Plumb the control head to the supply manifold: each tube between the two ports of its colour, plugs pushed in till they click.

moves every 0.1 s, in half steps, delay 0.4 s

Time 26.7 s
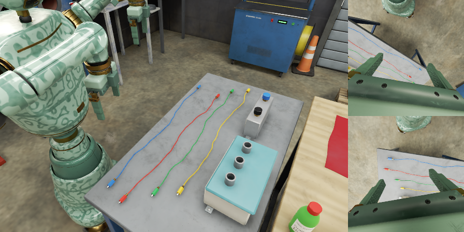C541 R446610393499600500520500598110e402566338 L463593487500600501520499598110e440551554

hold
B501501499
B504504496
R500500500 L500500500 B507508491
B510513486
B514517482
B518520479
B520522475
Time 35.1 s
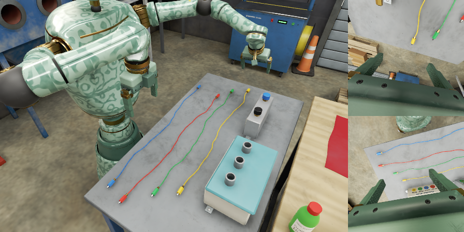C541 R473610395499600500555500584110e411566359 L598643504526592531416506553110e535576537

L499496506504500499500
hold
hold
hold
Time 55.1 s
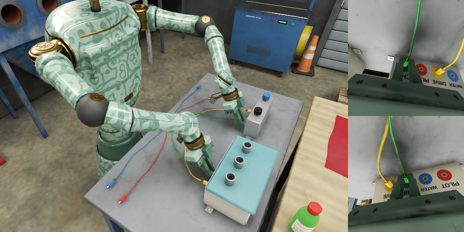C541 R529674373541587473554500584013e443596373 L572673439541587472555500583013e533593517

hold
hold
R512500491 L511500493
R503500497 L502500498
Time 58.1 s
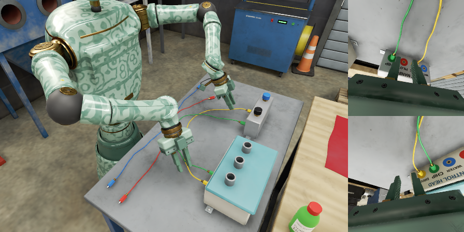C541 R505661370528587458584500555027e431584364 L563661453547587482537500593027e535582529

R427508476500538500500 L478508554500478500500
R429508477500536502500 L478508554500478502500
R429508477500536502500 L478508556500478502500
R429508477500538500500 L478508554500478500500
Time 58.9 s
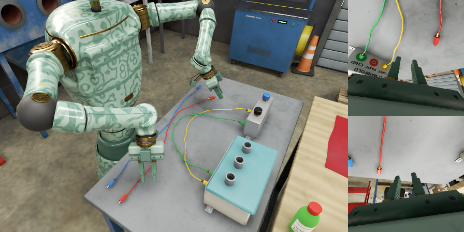C541 R473664359499587450600500498027e416583357 L553664479550587498503500600027e535581542

R454506488500524500500 L485506534500486500500
R469504491500516500500 L489504525500490502500
R482502494500510500500 L495502515502494500500
R491500498
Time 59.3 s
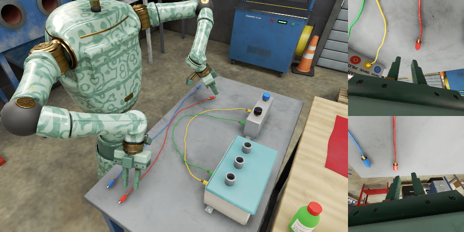C541 R458666355486587452596500472027e408584355 L549666490550586506487500599027e534582547

L498500500500500500500
hold
hold
R498514502500508500500 L498514502500494500500
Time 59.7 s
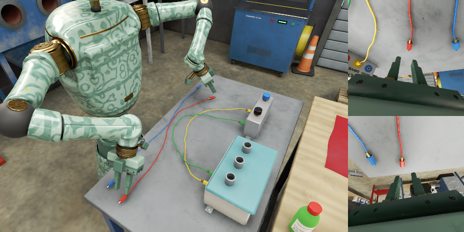C541 R452667353481587454592500461027e403585354 L547667494550586510481499598027e534582550

R498528502498516500500 L498530502500488500500
R496542501498522502500 L498546502500484500500
R496548501500524502500 L497552503498484500500
R496544501500520500500 L497546503498488500500
R498532502500512498500 L498532500500494500500
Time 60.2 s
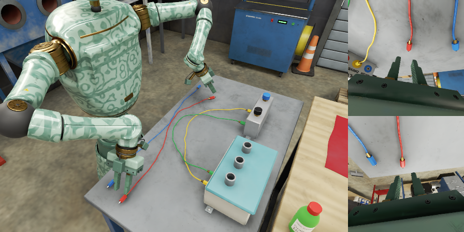C541 R452668353480587455591500459027e404586354 L547668494549586511479500598027e534583549

R498522502 L498520500
R500516500 L498512500
R500508500
hold
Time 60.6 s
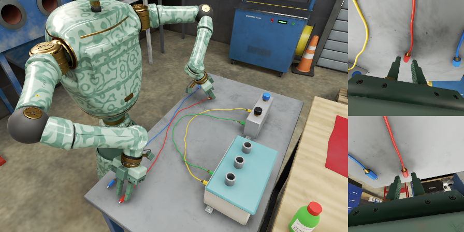C541 R451678353472586458584500445027e409592355 L547678495547587516469500595027e535589545

hold
R500506500500500500473 L498506500498498502473
hold
R503506497
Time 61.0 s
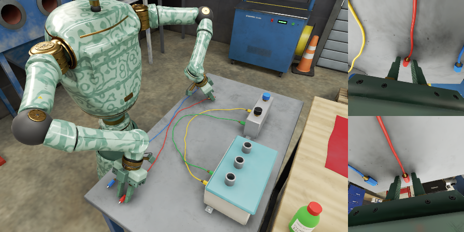C541 R451680353471586458582500443027e410594356 L546680495548586516468500595027e535591543

hold
R508496500502496498500 L501498496500502500500
R520478508502490498500 L504486491500504500500
R535460519500482500500 L509470488498508500500
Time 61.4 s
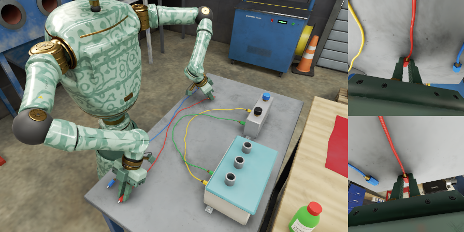C541 R451680354471586458582500443014e410594356 L546680495547586516467500594013e535591543

R548450528498472500500 L509462484498516500500
R557456534500464500500 L512464479500522500500
R564470537500460500500 L516468472500524500500
R569482540500460500500 L519472467500524500500
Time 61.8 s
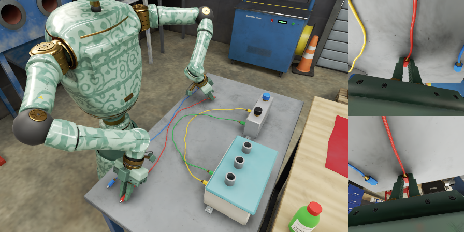C541 R453679354473587458584500446013e410593356 L547679494548586516468500595013e535590543

R569490542500462500500e545500518 L521478464500522500500
R571494543500462500500 L522484462500522500500
R571496543500462500500 L522488462500524500500
R571496543500462500500 L522492462500524500500
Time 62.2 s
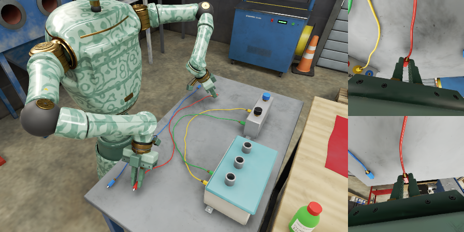C541 R463671360482586453593500464013e418587358 L549673490549587510480500598013e535586545

R570496544500462500500 L522494460498522500500
R570496544502460498500 L520496461498522500500
R570496544502460498500 L520496461500524498500
R572496545500460500500 L522496460500524498500
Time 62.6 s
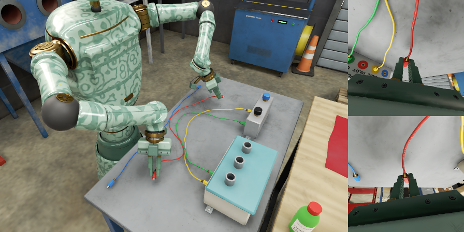C541 R481669370497586450600501496013e429587363 L554668481550587500500500600013e535583543

R570496544500462500500 L522496462500522500500
R570496545500462500500 L522496462500522500500
R568496546500462498500 L522496460498524500500
R568496546500462498500 L522498460498524500500
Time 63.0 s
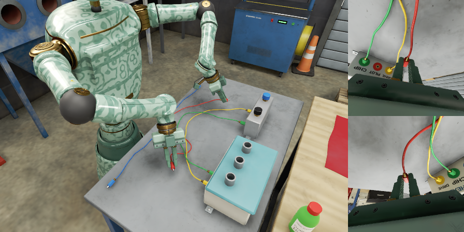C541 R496668379512587452597501526013e437587368 L559668472549587491517500599013e535583540

R570496545502462500500 L522502462500524500500
R571500543502462500500e525520527 L521510466500522498500
R573506539500460498500 L522516470500522498500
R564516526500464498500 L523520474500520500500
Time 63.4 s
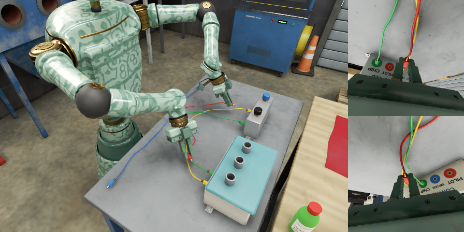C541 R512668388525586457585501552013e445588375 L564667464547587483534500594013e535584537

R550528505500472500500 L524522480498514500500
R539530489502480500500 L523516484
R531520483 L518508488500502500500
R519508485 L512502491
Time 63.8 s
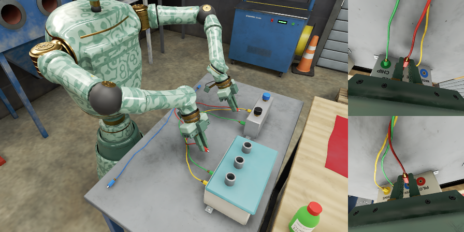C541 R528668398537587466567501574013e451591381 L569669456544587475549500587013e536586533

R507502494
hold
hold
hold
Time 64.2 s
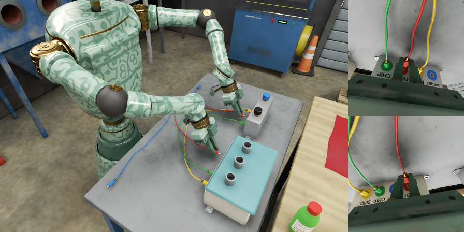C541 R537674397541587473555500584013e454597385 L574673452541587472555501584013e535590529

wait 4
R507496494 L507498494
R516494488 L516496488
R518496488 L516498488
R516498490 L514498491
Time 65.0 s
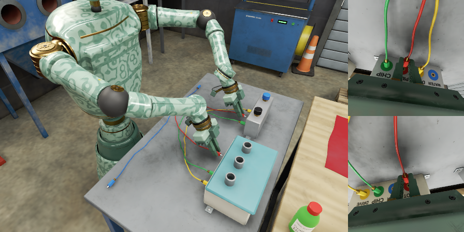C541 R538674396541587473555500584013e454598385 L574673452541587472555501584013e535590528

R517498492 L514498491
R517498492 L514498491
R518498488 L518498490
R521500485 L522498487
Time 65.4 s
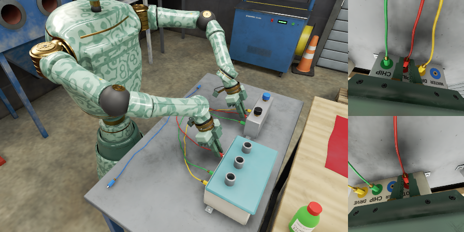C541 R540673394541587473555500584013e455598387 L577673450541587472555501584013e535591526

R525500482 L525498484
R528500479 L529498483
hold
L522498487
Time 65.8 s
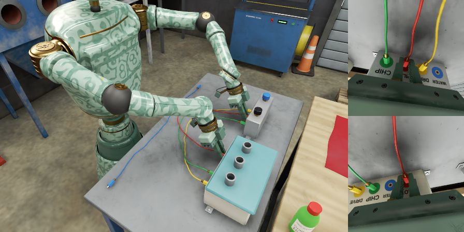C541 R543673393540588473555500584013e456599390 L579673449540587473555501584013e535592524

hold
hold
R512498491 L513498493
R503498497 L503498497
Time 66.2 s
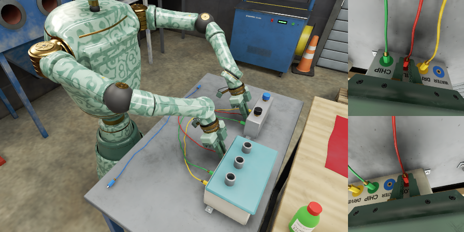C541 R544673392539588474555500584013e457600391 L580673448540588474555500584013e534592522

R500498498 L498498500
R496498501 L497498503
hold
R496498501498500498500
L496498501
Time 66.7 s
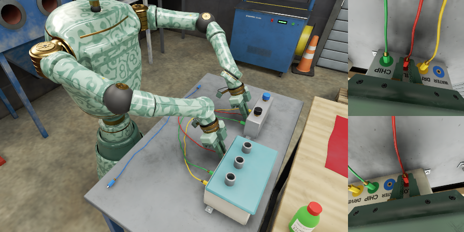C541 R544673392540588473555500583013e457599390 L580673448540588473555500584013e535591523

hold
R496498501500500500514 L497498503500500500514
hold
hold
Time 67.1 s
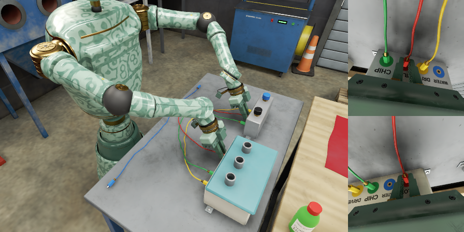C541 R544674392542587472555500584013e456599389 L580673448541587472555501584013e535591524

L498498500
R498496500 L496496501
R487478507 L487476507
R472458513500502500500 L475456518500498500500
